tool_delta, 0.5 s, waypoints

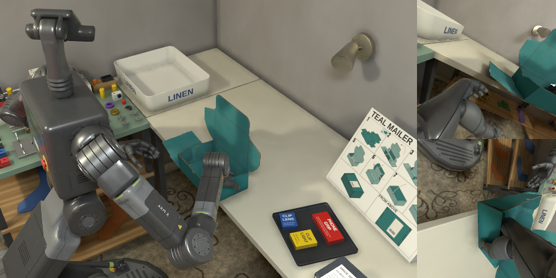R 76 1101 1191, 74 62 26, -64 53 56, 9, tips 22 50 122, 18 79 124, 3 70 124, -12 69 121, -27 75 109. L -262 1160 1416, 74 41 -54, -59 0 -81, 80, tips 15 1 124, 22 -95 126, 4 -94 126, -12 -95 121, -27 -93 108. Base. Camera 1894, -1 60 80, 100 2 0

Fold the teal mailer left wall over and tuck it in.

R483493478489523516543t493467503i502508501m501508502r500509501l500505500 L500500500500500500499t500500500i501500500m500500500r500500500l499497499 B500500500
